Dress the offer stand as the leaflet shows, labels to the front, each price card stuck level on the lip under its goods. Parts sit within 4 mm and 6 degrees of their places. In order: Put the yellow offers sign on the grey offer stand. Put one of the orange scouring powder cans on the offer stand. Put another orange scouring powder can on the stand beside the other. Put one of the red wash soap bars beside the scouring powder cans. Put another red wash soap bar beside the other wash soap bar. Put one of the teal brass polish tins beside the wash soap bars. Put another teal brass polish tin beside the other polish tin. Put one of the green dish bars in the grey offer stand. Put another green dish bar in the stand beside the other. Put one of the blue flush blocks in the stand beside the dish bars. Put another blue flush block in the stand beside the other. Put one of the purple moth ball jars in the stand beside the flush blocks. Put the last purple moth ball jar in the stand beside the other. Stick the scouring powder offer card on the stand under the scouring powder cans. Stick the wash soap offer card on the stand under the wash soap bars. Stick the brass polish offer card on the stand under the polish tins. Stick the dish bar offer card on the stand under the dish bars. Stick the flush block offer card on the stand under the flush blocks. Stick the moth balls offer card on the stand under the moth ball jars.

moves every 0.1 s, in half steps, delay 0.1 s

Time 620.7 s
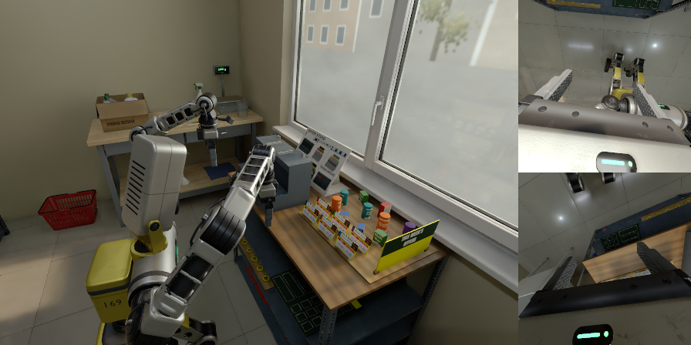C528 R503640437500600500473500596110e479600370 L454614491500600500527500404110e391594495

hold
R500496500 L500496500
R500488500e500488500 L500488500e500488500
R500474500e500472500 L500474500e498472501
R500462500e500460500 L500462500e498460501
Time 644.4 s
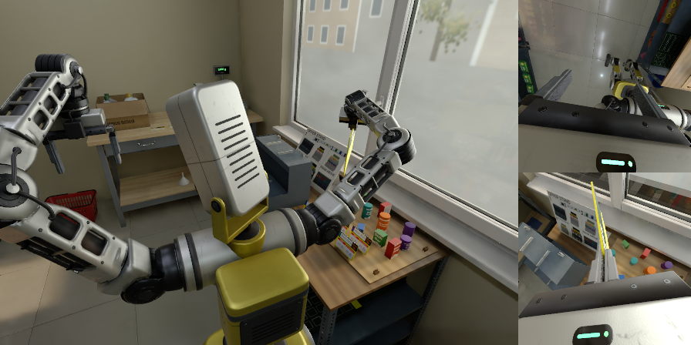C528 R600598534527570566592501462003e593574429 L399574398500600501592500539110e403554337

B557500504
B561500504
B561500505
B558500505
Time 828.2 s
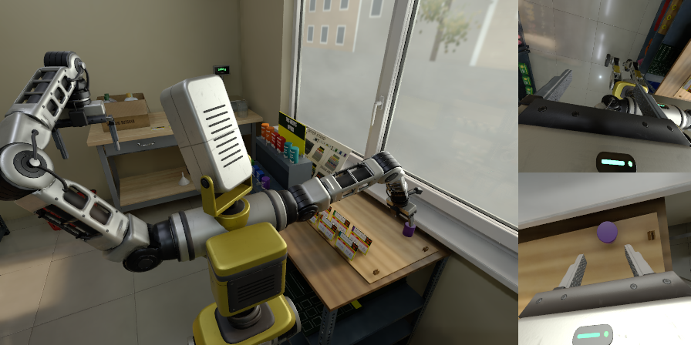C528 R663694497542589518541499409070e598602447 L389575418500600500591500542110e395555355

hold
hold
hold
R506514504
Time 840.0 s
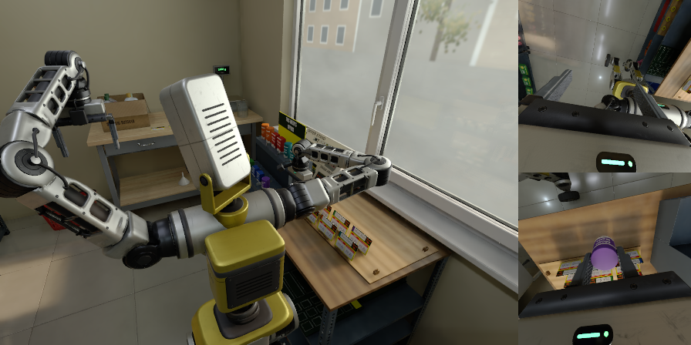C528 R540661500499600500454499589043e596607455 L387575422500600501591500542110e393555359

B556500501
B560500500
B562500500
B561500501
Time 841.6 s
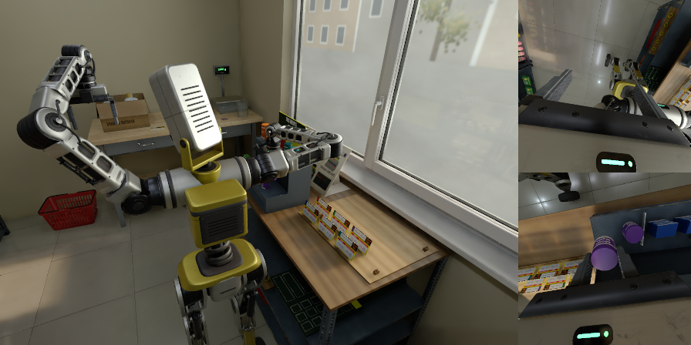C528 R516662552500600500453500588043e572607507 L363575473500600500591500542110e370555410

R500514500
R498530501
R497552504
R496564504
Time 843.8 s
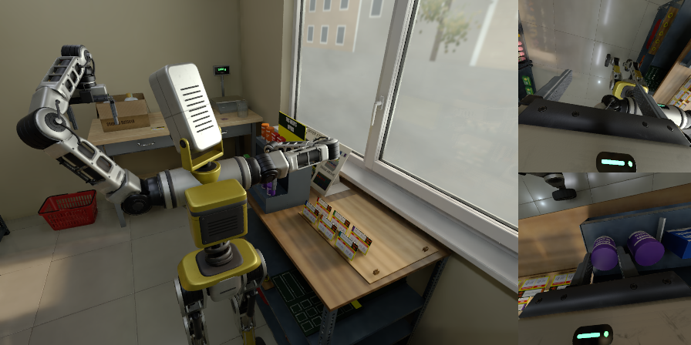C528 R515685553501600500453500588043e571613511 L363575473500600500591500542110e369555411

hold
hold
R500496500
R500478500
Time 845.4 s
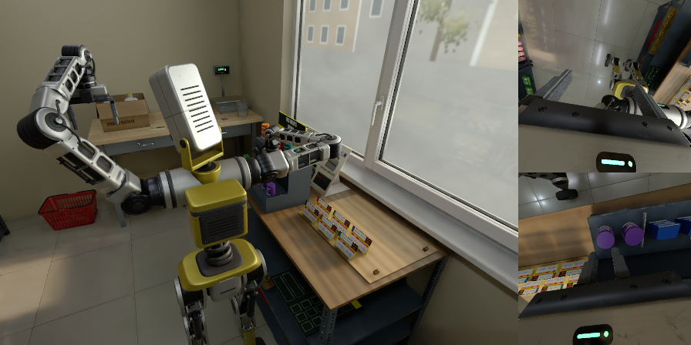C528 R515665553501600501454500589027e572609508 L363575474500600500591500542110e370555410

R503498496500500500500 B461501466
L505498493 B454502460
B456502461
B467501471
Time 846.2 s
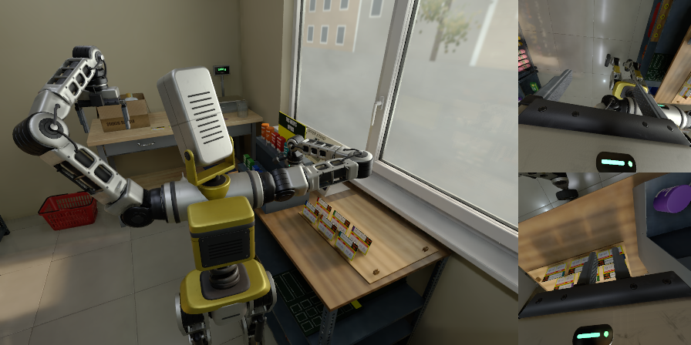C528 R538665521501600500465500594027e588609469 L377575463500600500596500530110e375555400

B455498539
R502496495 B454498539
R499500503500498500500 B463499532
B478500518
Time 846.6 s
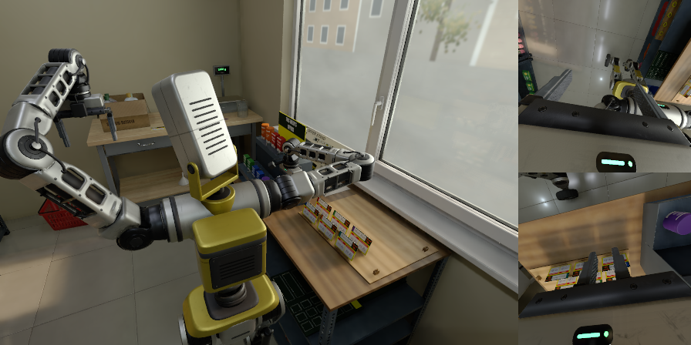C528 R532665510501600501455499589027e588610466 L379575433500600501592500540110e383555374

R499502503
hold
hold
hold
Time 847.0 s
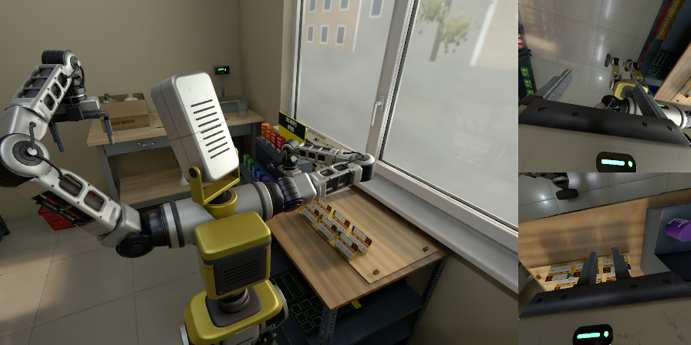C528 R532665509501600501453500588027e588609464 L380575430500600500591500542110e386555366

hold
hold
R501500502
hold
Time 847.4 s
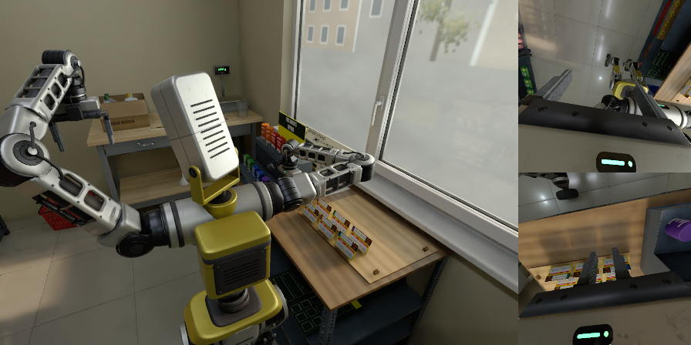C528 R532665509501600501453500588027e588609464 L380575429500600500591500542110e386555366

hold
hold
R514506497498512501500
R531514496496528500500
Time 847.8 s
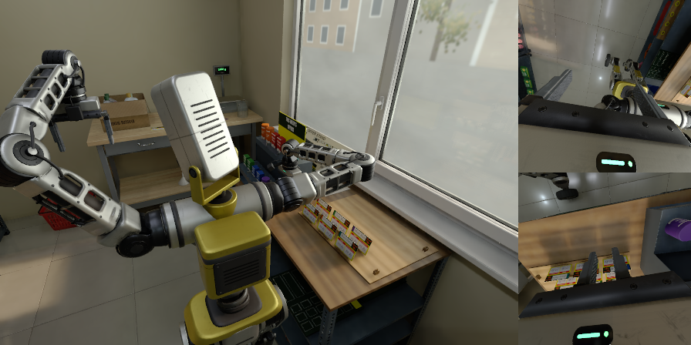C528 R532665509501600501454500589027e588609464 L380575429500600500591500542110e386555366

R552522492491546500500
R569530491488562499500
R577534489487572502500
R581536487487576502500
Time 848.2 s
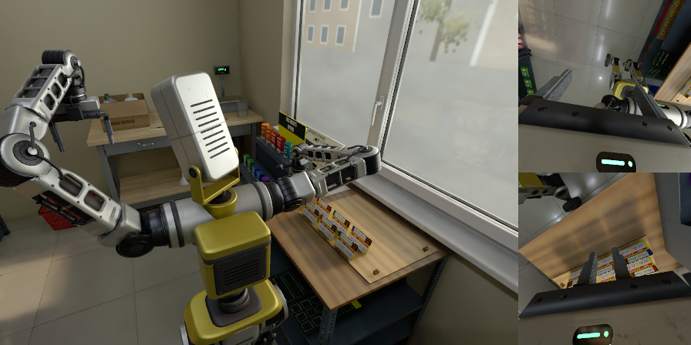C528 R544671507500600493491507599027e589600458 L380575429500600500591500542110e386555366

R581536489487576502500
R580536490488574504500
R580536490489574505500
R580534490489574505500
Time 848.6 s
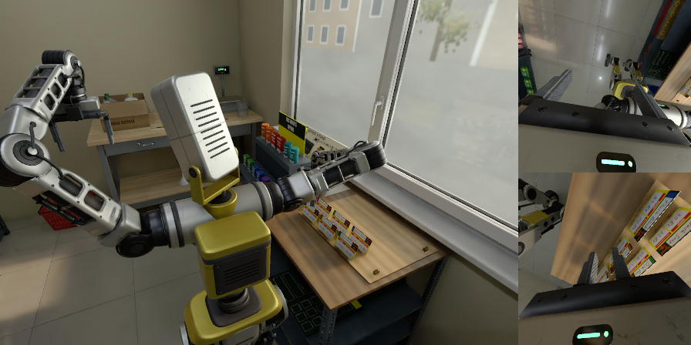C528 R562679504491599486546516588027e589593452 L380575429500600500591500542110e386555366

R576534491492572506500
R571532494492568506500
R555524495494552505500
R537516497497534504500
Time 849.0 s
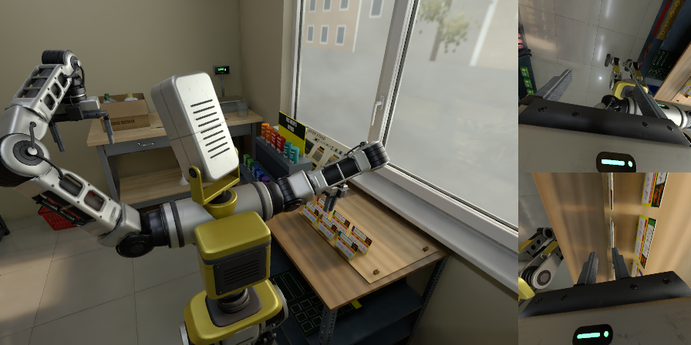C528 R578686503479597487582525551027e589592450 L380575429500600500591500542110e386555366

R519508497498518501500
hold
hold
hold
R497514499
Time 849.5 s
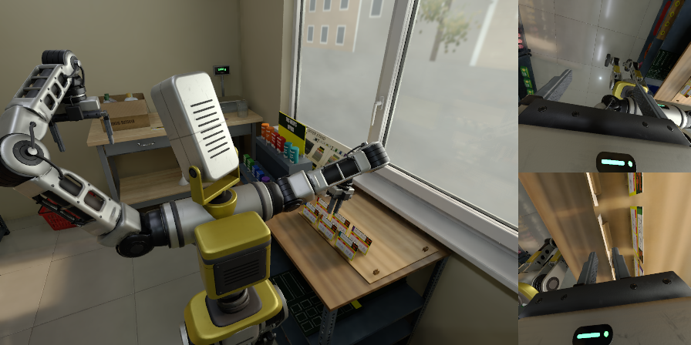C528 R582687502476597489587526541027e589593449 L380575429500600500591500542110e386555366

R495528498
R491538495500498500500
R491542495
R491540495
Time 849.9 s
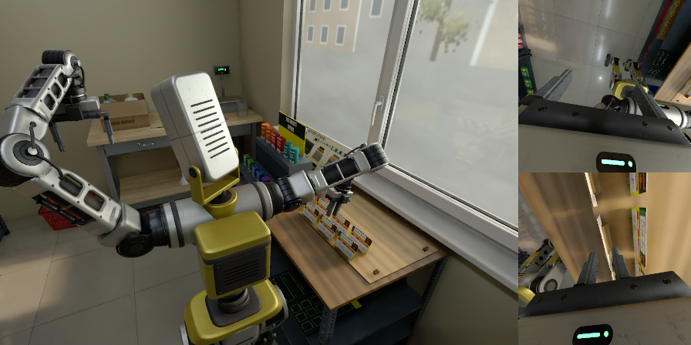C528 R580692502477597489587526542027e590595451 L380575429500600500591500542110e386555366

R494530496
R496516497
hold
hold
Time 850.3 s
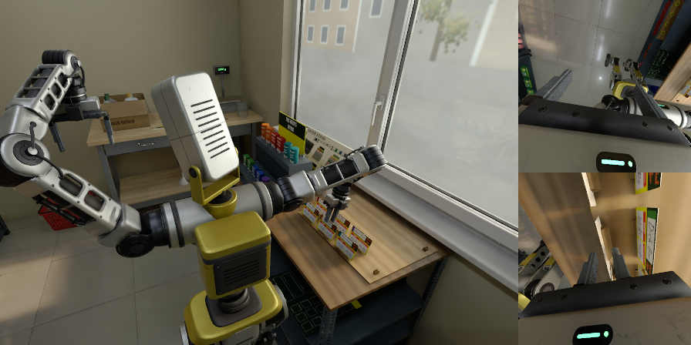C528 R579699501477597489587526542027e590598453 L380575429500600500591500542110e386555366

R500500500500500500473
hold
hold
hold
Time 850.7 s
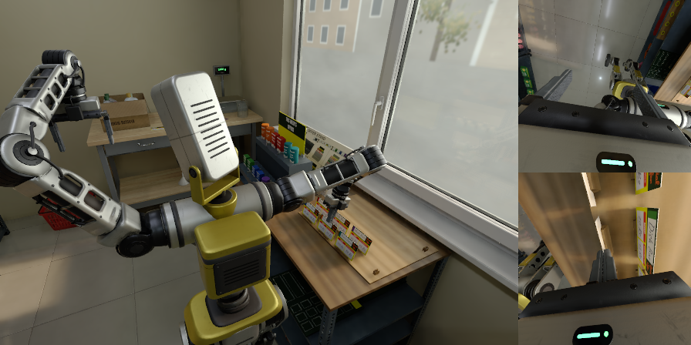C528 R579699501477597489587526542000e590598454 L380575429500600500591500542110e386555366

R500498500
R501484502
R502466504
R502446504502500499500e499478476
R495434507503500496500
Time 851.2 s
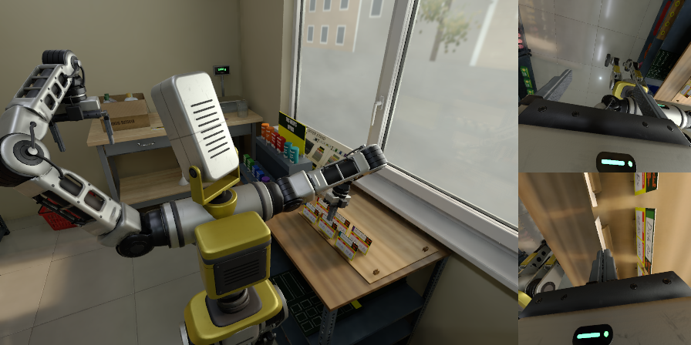C528 R579695501477597489587526542000e590596452 L380575429500600500591500542110e386555366

R469426520505500488500
R443424528506500481500
R426420535509502478500
R420418537512502474500
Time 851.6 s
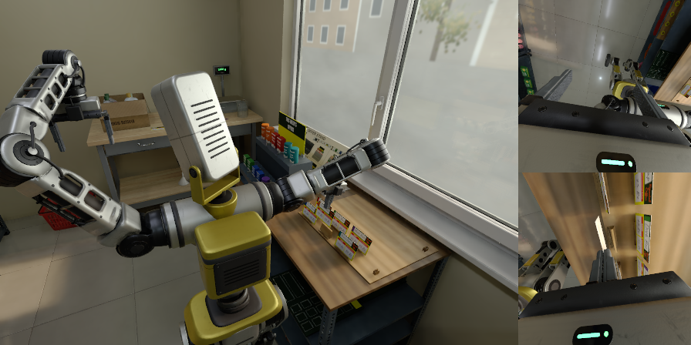C528 R573680505485599492589517543000e588588448 L380575429500600500591500542110e386555366

R418418538512502474500
R418420538513502476500
R422424536512502479500
R431430532510502479500
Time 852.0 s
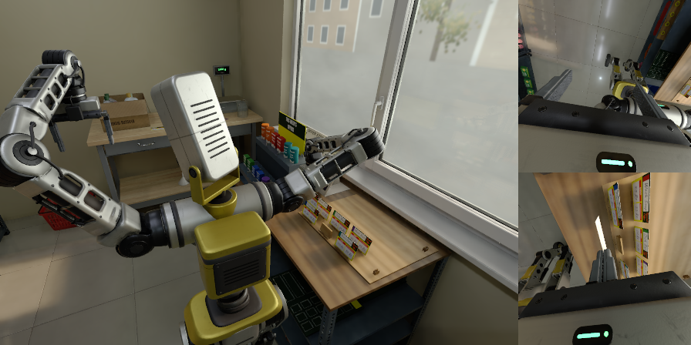C528 R555662513504600502590495542000e583581452 L380575429500600500591500542110e386555366

R447448524508502485500
R465466515505500491500
R484484508503500496500
R495496503
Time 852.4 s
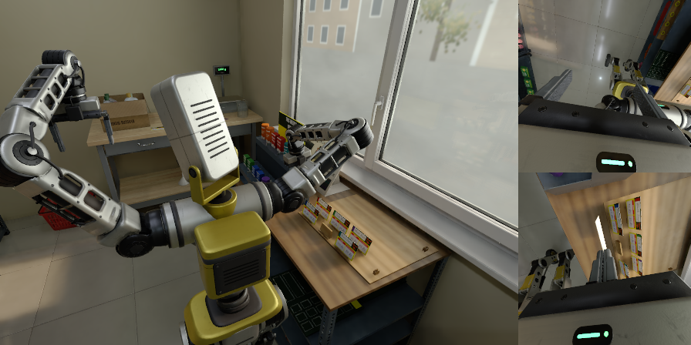C528 R544650518517598507589482541000e577576460 L380575429500600500591500542110e386555366

hold
hold
B501500501
B508500506
B521500517
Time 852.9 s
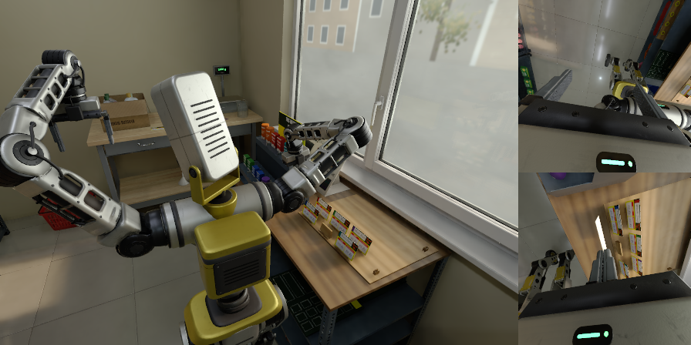C528 R543650519517598508590481540000e577576460 L380575429500600500591500542110e386555366

B536501529
R495502507 B548502539
L496502504 B555502546
B558502549
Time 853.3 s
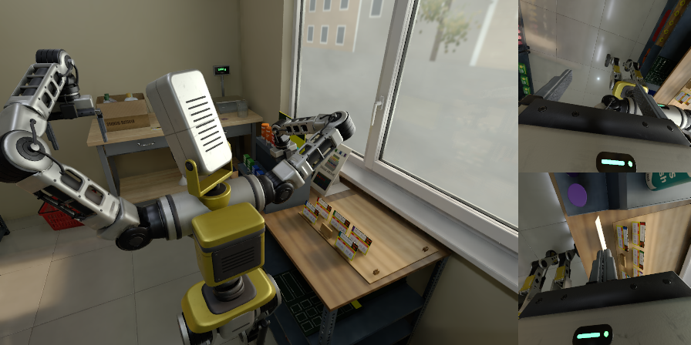C528 R527650536516598509586482547000e565576480 L372575434500600500587500549110e383555372

L499500498 B557503547
R500500500500498500500 B552503543
B542502536
B530501525
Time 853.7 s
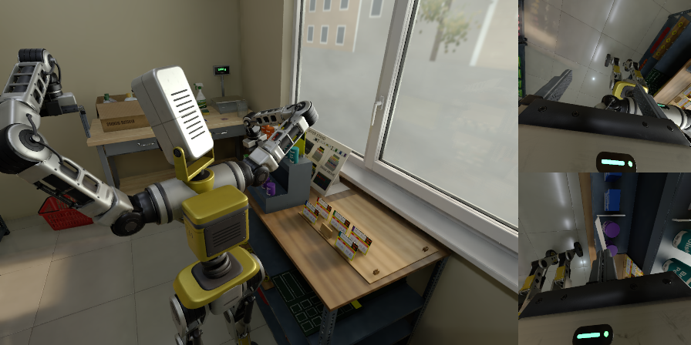C528 R495650564515598511578482560000e541576514 L355575441500600500579500561110e376555380

B515500513
R505498497 L505498497 B508500500
B513500487
B528499475
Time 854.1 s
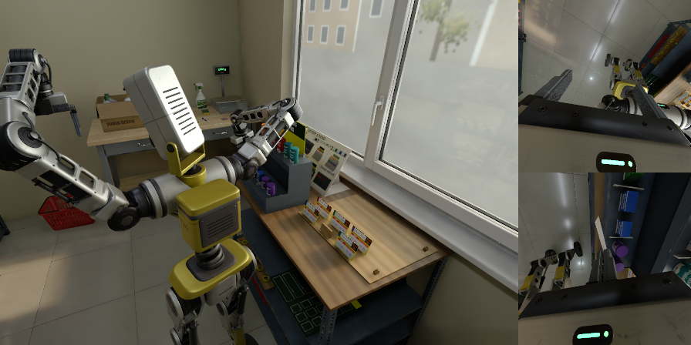C528 R483650572514598512575481563000e531576525 L349575442500600500576500564110e372555384

R497504504500502500500 B543498466
R498504505 L495502512 B554498459
B559498455
B559498454
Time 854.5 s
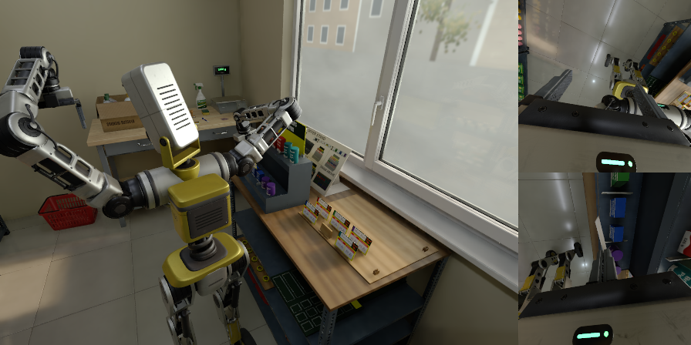C528 R486650581515598511581481555000e529576529 L340575466500600500582500557110e357555405

B555498456
B547498462
B536498471
B522499482
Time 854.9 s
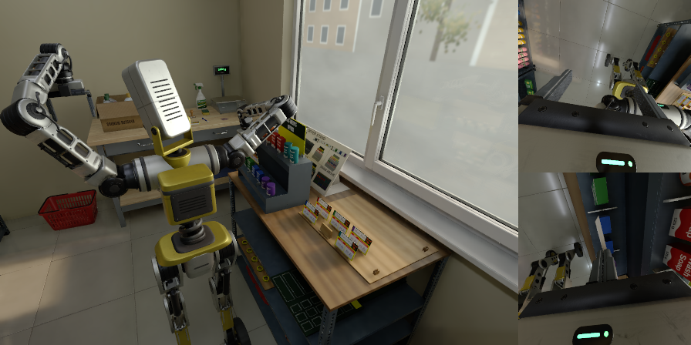C528 R490650595517598508588481544000e526576537 L330575500500600500589500545110e340555437

R501498497 L501500493 B508500493
hold
L501498493
hold
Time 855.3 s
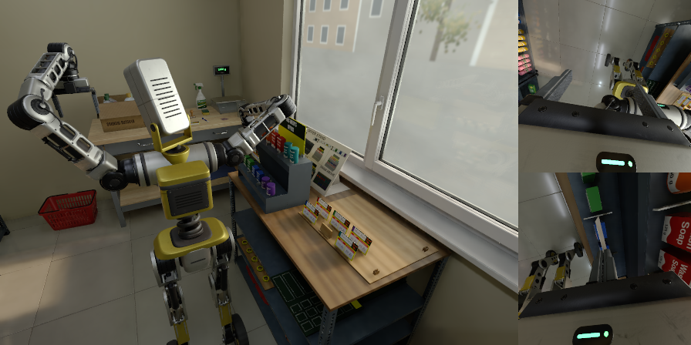C528 R492650598517598508589481541000e526576539 L329575507500600500591500543110e336555445

R499502503
hold
hold
hold
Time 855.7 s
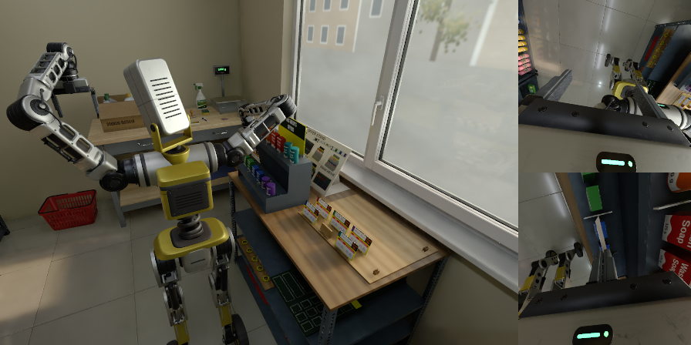C528 R492650598517598508589481541000e526576539 L329575507500600500590500543110e336555444

hold
R497504517504500494500
R496508538506502486500
R493514566510502475500
R488520588514502469500
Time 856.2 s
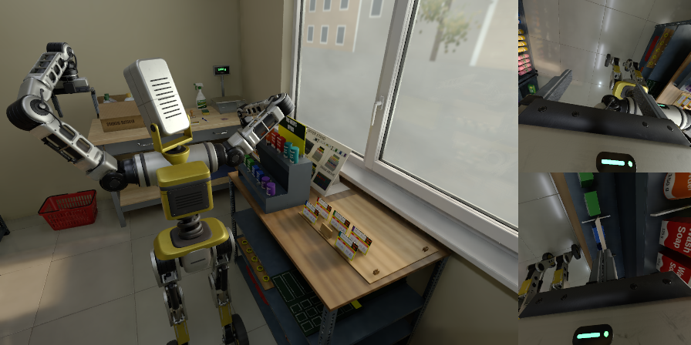C528 R491650602522597510588476540000e523575543 L329575507500600500590500543110e336555444

R485524601516502465500e410498593
R484522604517502463500e417524594
R486518585514502471500e439536575
R491512558511502481500e461532548
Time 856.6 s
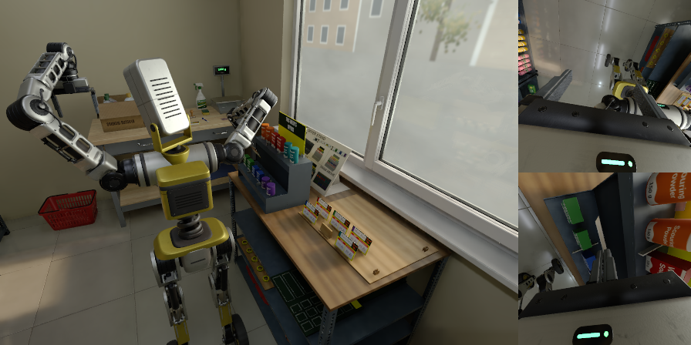C528 R488655622546587519579450535000e504575563 L329575507500600500590500543110e336555444

R496504529506500490500e482518522
R500500509e495506507
R501500502502500499500e500502500
hold
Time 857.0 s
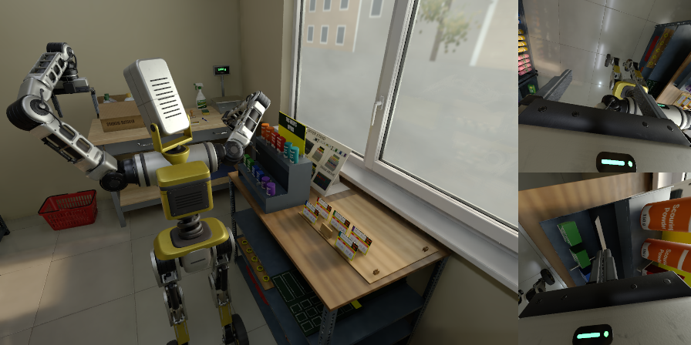C528 R487657630554581522574441532000e499579569 L329575507500600500590500543110e336555444

hold
R511498504e513508500
R525500510e529520499
R536502514e530520497
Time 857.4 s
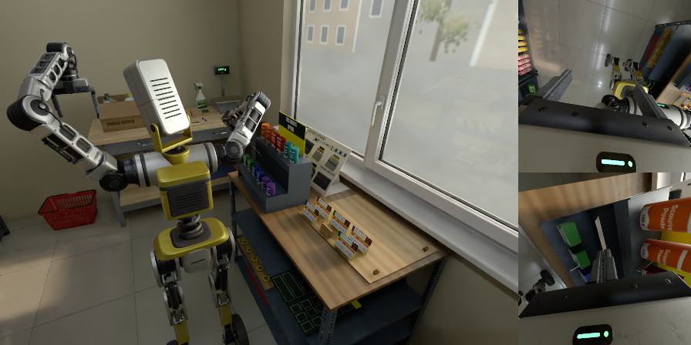C528 R488657631554581523574441531000e500580569 L329575507500600500590500543110e336555444

R540502514502500499500e524514495
R530498512
R521498507
R514500506
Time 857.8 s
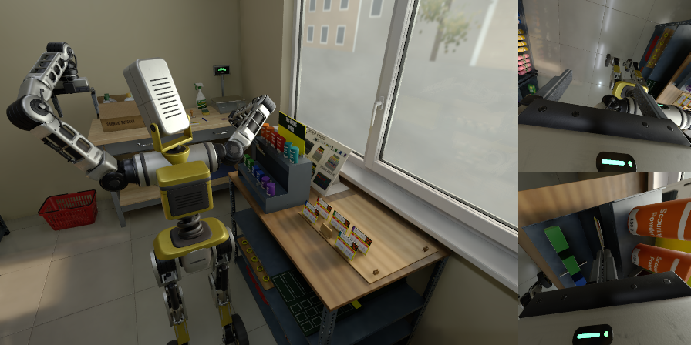C528 R495657633554581523574441531000e506583568 L329575507500600500590500543110e336555444

R512502505
R511502504
R511500504
hold
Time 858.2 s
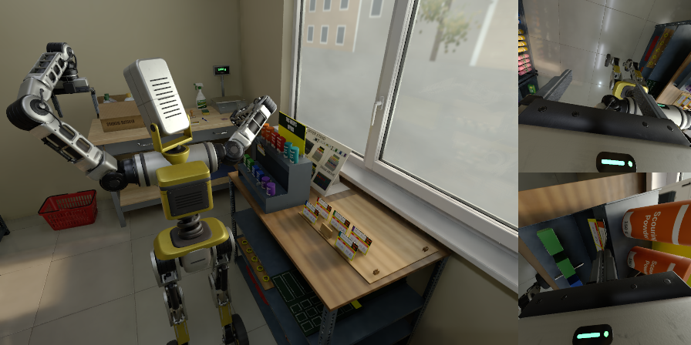C528 R498657635554581523574441531000e507584568 L329575507500600500590500543110e336555444

hold
hold
R503500501
R500500500
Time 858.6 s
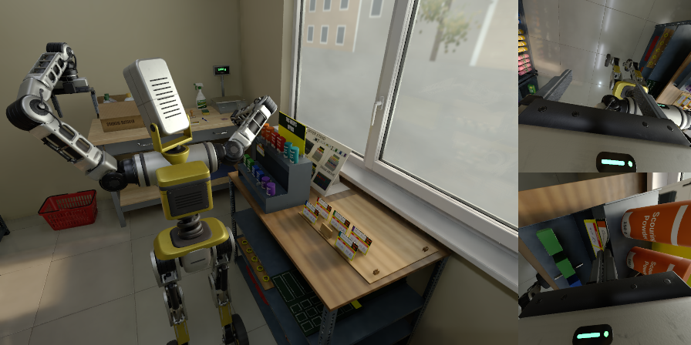C528 R498657635554581523575441531000e507584568 L329575507500600500590500543110e336555444

R497500499
R496500497
hold
hold
